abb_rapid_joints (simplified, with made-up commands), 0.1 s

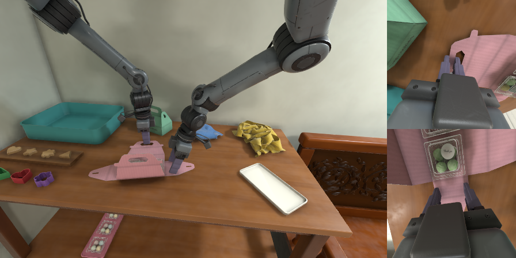R joints 48 23 -104 78 -39 -13 26, 327 -41 17, -11 33 -94, 95 31 0, 57. L joints 63 11 -123 60 -42 -9 72, 468 121 18, 7 -1 -100, -95 -30 -6, 13. Torso joints 613. Base. Camera -198 -188 474, 87 12 -48, 16 -99 4
T_ROB_R: MoveAbsJ [47.8,23.3,-104.1,77.9,-39.1,-12.7,26.2], v10, fine, tool0;
T_ROB_R: g_MoveTo 57.3;
T_ROB_L: MoveAbsJ [63.2,11.2,-123.2,60.1,-41.9,-8.9,71.8], v10, fine, tool0;
T_ROB_L: g_MoveTo 13.0;
Set_torso [612.6];
Set_base [0.0,0.0,0.0];

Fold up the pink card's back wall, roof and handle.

T_ROB_R: MoveAbsJ [47.5,22.9,-104.3,77.0,-38.8,-12.6,25.9], v40, fine, tool0;
T_ROB_R: g_MoveTo 57.2;
T_ROB_L: MoveAbsJ [64.4,16.6,-123.7,70.1,-35.5,-17.2,71.8], v400, fine, tool0;
T_ROB_L: g_MoveTo 9.3;
